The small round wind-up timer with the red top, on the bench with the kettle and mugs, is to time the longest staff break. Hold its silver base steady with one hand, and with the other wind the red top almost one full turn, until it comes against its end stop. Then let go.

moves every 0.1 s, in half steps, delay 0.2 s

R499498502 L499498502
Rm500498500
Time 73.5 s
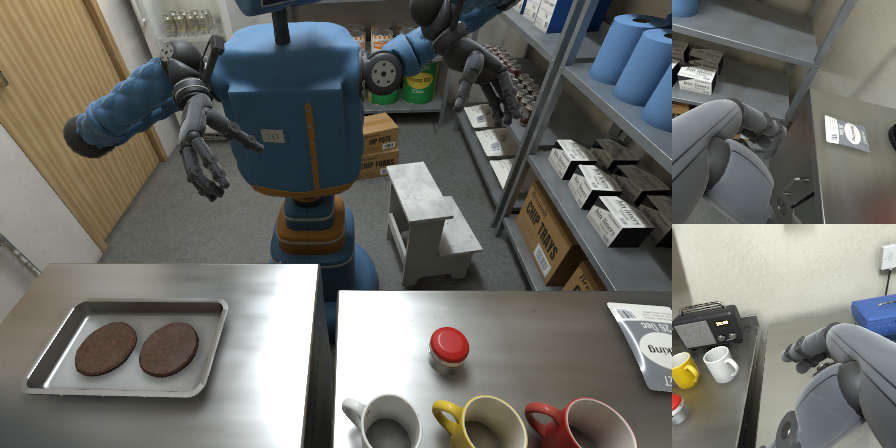C544 R455583372568568473464498407096t517487622i529606624m506607625r482607621e364590416 L565577399496563422406470481096t517513622i529394624m506393625r482393621e594546487

Rm500481499r501490501
Rm500456486r504458495 L499496502
Ri500499500m500446464r505437468
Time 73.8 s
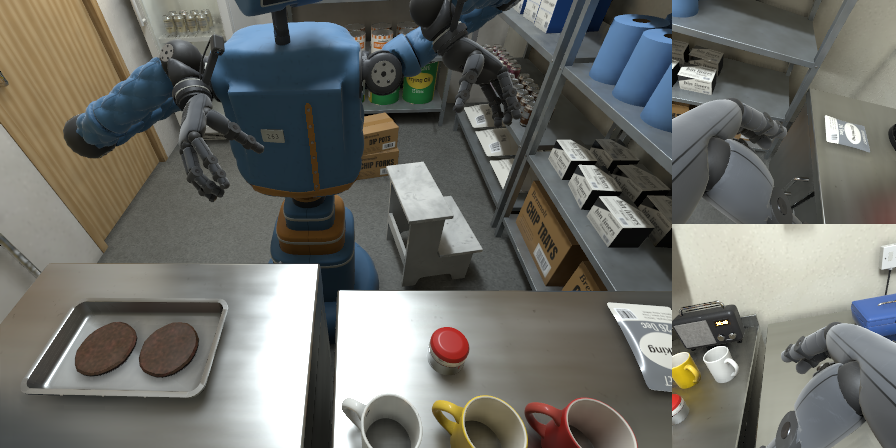C544 R455583372568568473464499407096t517487622i529606624m506601625r482604621e364590416 L565577399496563422407470481096t517513622i529394624m506393625r482393621e594546487

Rm500460458r503450449
Rm500483470r501479455
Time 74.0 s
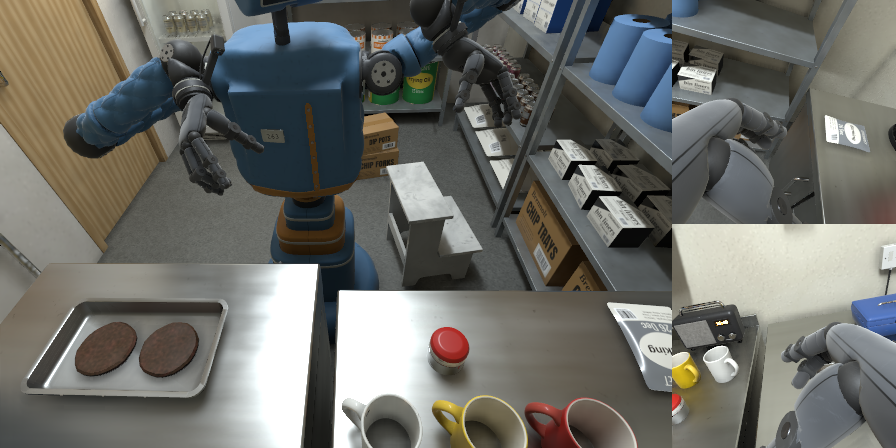C544 R455583372568568473464499407085t517487622i529606624m506572616r485576620e364590416 L565577399496563422407470481096t517513622i529394624m506393625r482393621e594546487

hold
Rm500499494r500500493
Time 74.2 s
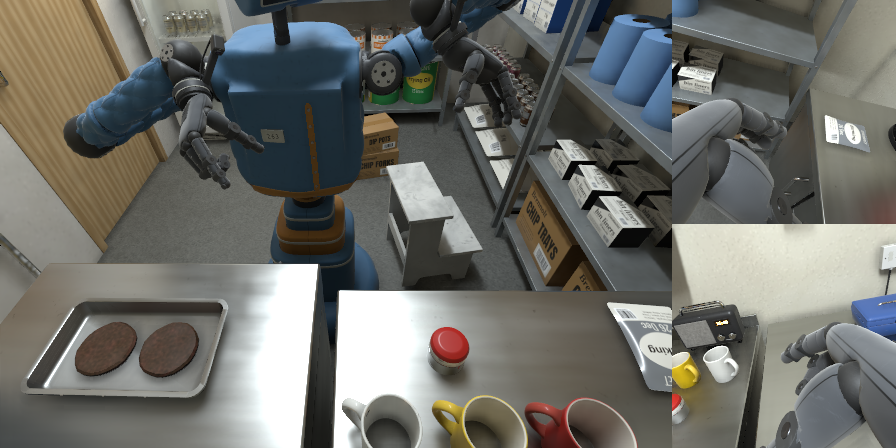C544 R455583372568568473464499407071t517487622i529605624m506545582r487540574e364590416 L565577399496563422407470481096t517513622i529394624m506393625r482393621e594546487

Rm500500496r500500498
hold
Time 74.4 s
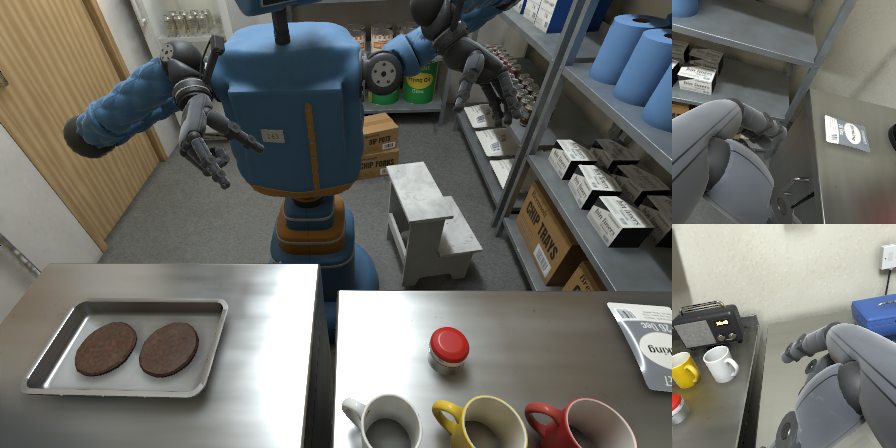C544 R455583372568568473464499407071t517487622i529605624m506544579r487540568e364590416 L565577399496563422407470481096t517513622i529394624m506393625r482393621e594546487

Lr501511502
Lr504542495
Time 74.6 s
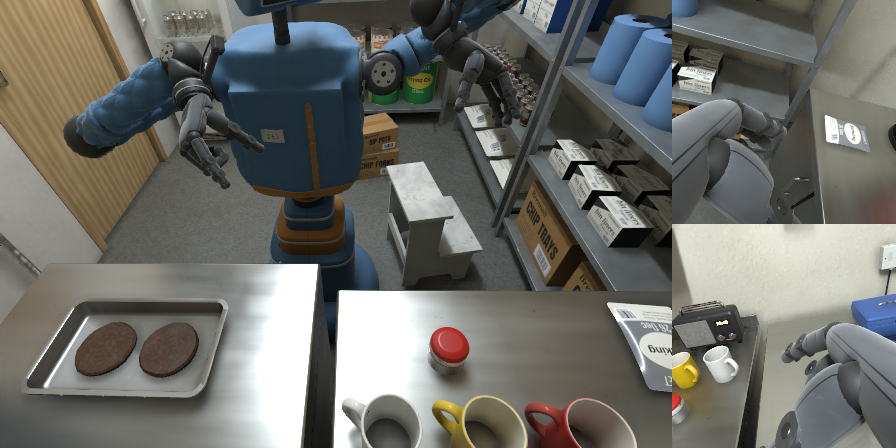C544 R455583372568568473464499407071t517487622i529605624m506544575r487540567e364590416 L565577399496563422407470481096t517513622i529394624m506393625r482393621e594546487

Lr505563468
Lr503550450
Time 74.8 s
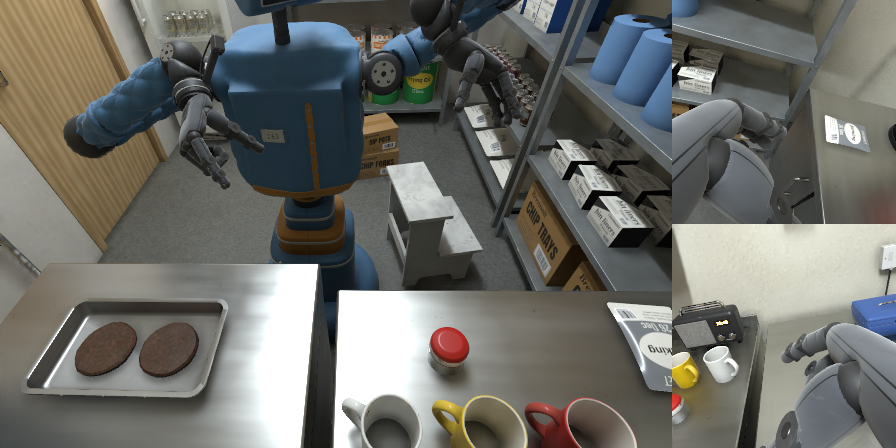C544 R455583372568568473464499407071t517487622i529605624m506544575r487540567e364590416 L565577399496563422407470481096t517513622i529394624m506393625r484411622e594546487

Lr501522458
hold
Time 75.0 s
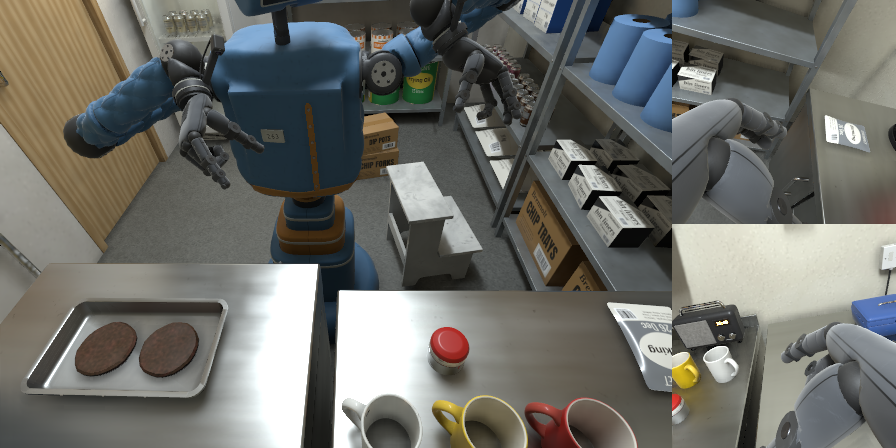C544 R455583372568568473464499407071t517487622i529605624m506544575r487540567e364590416 L565577399496563422407470481096t517513622i529394624m506393625r487457591e594546487

Lr500501493
Lr500499495
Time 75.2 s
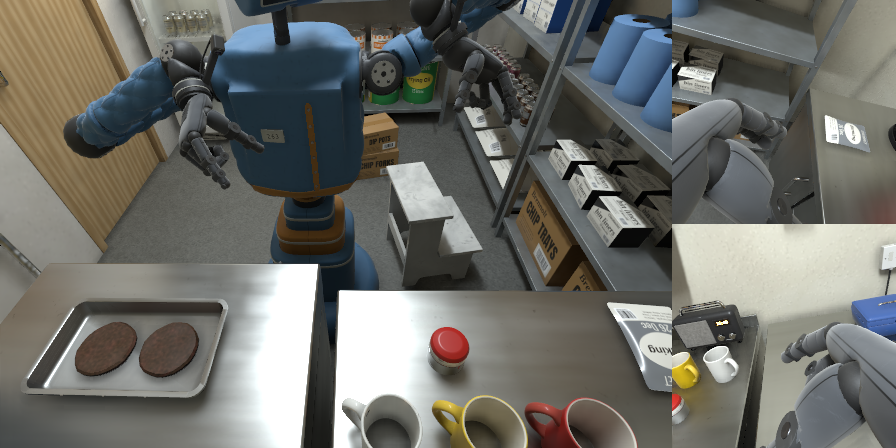C544 R455583372568568473464499407071t517487622i529605624m506544575r487540567e364590416 L565577399496563422407470481096t517513622i529394624m506393625r487461573e594546487

L497498503
L492500500499500504500
